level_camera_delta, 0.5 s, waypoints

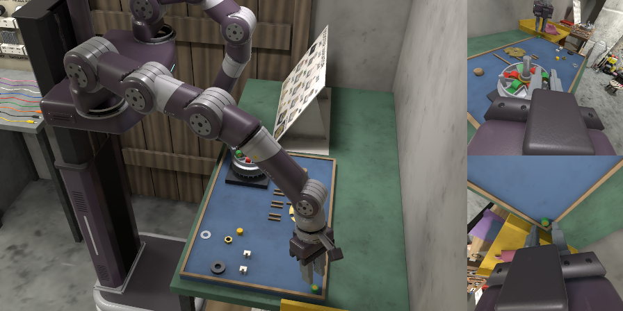R 170 925 660, 10 98 -14, 79 1 61, 28. L -5 882 1075, 29 18 -94, -95 -1 -30, 17. Base. Camera 1849, -1 65 76, 100 2 0

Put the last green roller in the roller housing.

R500538500501500499500 L500500499500500500492 B500500500
